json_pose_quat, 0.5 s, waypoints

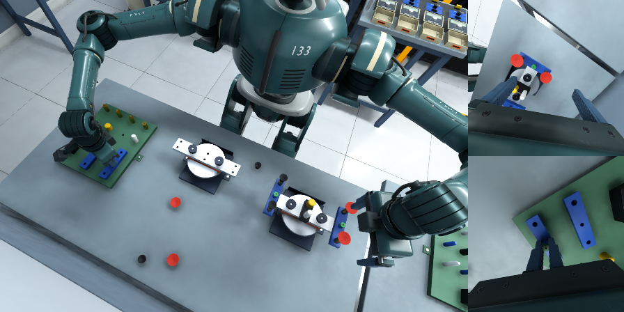R 473 -352 43, -1 -2 -100, -25 -97 2, 12. L 407 346 216, -1 1 -100, 94 33 -1, 110. Base. Camera 629 108 757, -44 -15 -89, -43 90 6
{"right": {"position": [0.473, -0.352, 0.043], "rotation": [0.010, 0.992, -0.129, -0.006], "gripper": 0.012}, "left": {"position": [0.407, 0.346, 0.216], "rotation": [0.006, -0.577, -0.817, 0.000], "gripper": 0.110}, "base": [0.000, 0.000, 0.000]}

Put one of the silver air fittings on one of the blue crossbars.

{"right": {"position": [0.473, -0.351, 0.031], "rotation": [0.004, 0.991, -0.131, -0.004], "gripper": 0.000}, "left": {"position": [0.408, 0.345, 0.216]}}
